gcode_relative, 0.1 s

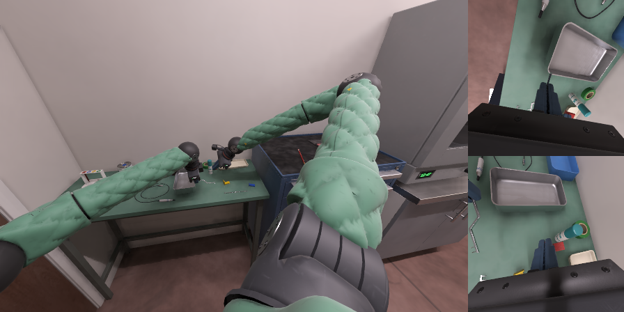R 597 -677 87, 63 13 -77, 63 -66 40, 1. L 596 -527 94, 21 -29 -93, 72 -60 35, 2. Camera 107 -88 577, 46 -75 -48, -85 -52 0

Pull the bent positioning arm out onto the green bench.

T1 G91 G1 X2.1 Y-14.6 Z-1.8 A2.3 B0.5 C-3.5 S0.0
T2 G91 G1 X-6.0 Y-4.7 Z-8.9 A-0.1 B2.3 C2.3 S0.5
